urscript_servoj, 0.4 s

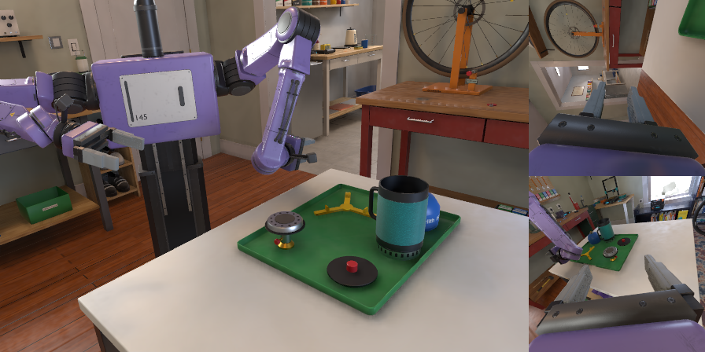R joints 127 78 44 138 126 7 -36, 420 -88 254, 45 85 -28, 86 -49 -9, 94. L joints 125 26 10 124 69 127 43, 220 408 131, -62 76 -18, -1 -24 -97, 40. Torso joints 730. Camera 1281 4 506, -90 22 -37, 26 96 -6
servoj([2.2248, 1.3558, 0.7664, 2.4151, 2.2043, 0.1294, -0.6367]) # right
rq_move(0) # right
servoj([2.1866, 0.4507, 0.1805, 2.1618, 1.1994, 2.2206, 0.7558]) # left
rq_move(146) # left
set_torso([0.730])

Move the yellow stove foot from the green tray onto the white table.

servoj([2.2284, 1.3592, 0.7646, 2.4175, 2.2026, 0.1324, -0.6365]) # right
servoj([2.2770, 0.6856, 0.3131, 2.1097, 1.1173, 1.9668, 0.8667]) # left
